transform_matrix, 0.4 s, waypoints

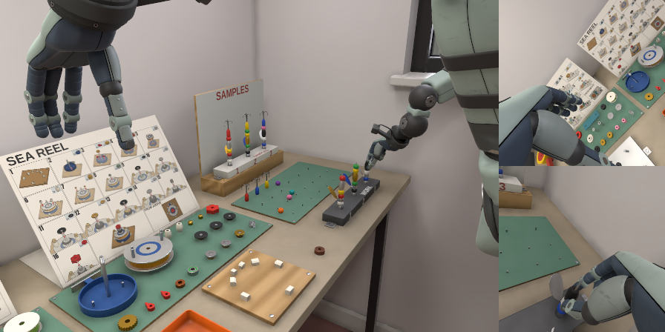R 460 -394 867, 37 21 -91, 51 -86 1, 7, tips 13 25 105, 13 51 106, 6 37 54, -8 35 48. L 435 503 1198, -1 0 -100, -100 0 1, 81, tips 13 10 103, 18 -89 104, 3 -89 105, -11 -90 102. Base. Camera 107 697 1294, 56 -75 -36, -81 -59 -3
right matrix: 0.780 0.507 0.367 0.460 0.461 -0.862 0.210 -0.394 0.423 0.005 -0.906 0.867; gripper: 0.007; thumb: 0.013 0.025 0.105; index: 0.013 0.051 0.106; middle: 0.006 0.037 0.054; ring: -0.008 0.035 0.048
left matrix: -0.001 -1.000 -0.008 0.435 -1.000 0.001 0.002 0.503 -0.002 0.008 -1.000 1.198; gripper: 0.081; thumb: 0.013 0.010 0.103; index: 0.018 -0.089 0.104; middle: 0.003 -0.089 0.105; ring: -0.011 -0.090 0.102
base: 0.000 0.000 0.000

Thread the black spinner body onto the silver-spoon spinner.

right matrix: 0.765 0.534 0.361 0.476 0.485 -0.846 0.222 -0.375 0.424 0.005 -0.906 0.896; gripper: 0.016; thumb: 0.013 0.019 0.105; index: 0.012 0.059 0.106; middle: 0.006 0.038 0.057; ring: -0.008 0.034 0.051
left matrix: 0.000 -1.000 -0.007 0.435 -1.000 0.000 0.001 0.502 -0.001 0.007 -1.000 1.198
